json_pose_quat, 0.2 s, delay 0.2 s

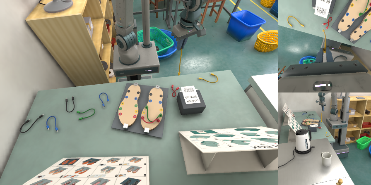R 338 278 1084, -13 -4 -99, 37 -93 -1, 9. Camera 884 64 1516, -57 -2 -82, 8 99 -8
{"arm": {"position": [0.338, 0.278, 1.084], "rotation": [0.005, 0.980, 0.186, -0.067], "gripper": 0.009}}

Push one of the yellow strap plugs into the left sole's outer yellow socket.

{"arm": {"position": [0.381, 0.166, 1.071], "rotation": [-0.008, 0.937, 0.348, 0.011], "gripper": 0.000}}
